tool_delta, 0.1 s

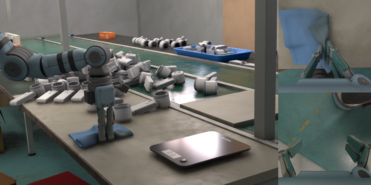R -345 315 507, 0 100 0, 29 0 96, 120. L -123 389 1157, 0 100 -1, 46 -1 -89, 9. Camera 1163, -1 23 97, 100 6 0

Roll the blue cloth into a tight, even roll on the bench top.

R500500500 L501496498481500500499
